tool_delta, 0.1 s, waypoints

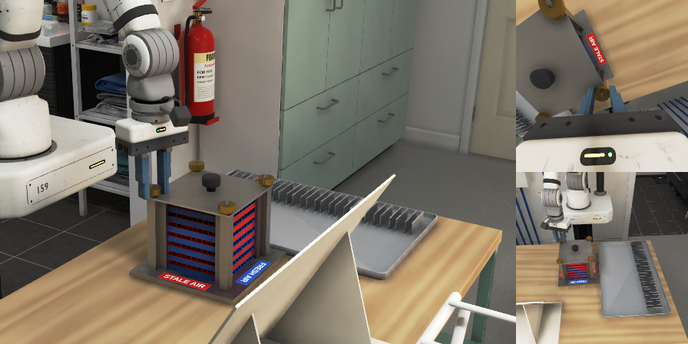R -157 486 1211, 1 100 -1, -74 0 -67, 27. Base. Camera 643, 1 35 94, 100 -3 0

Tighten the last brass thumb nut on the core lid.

R497500500500499545473 B499500500
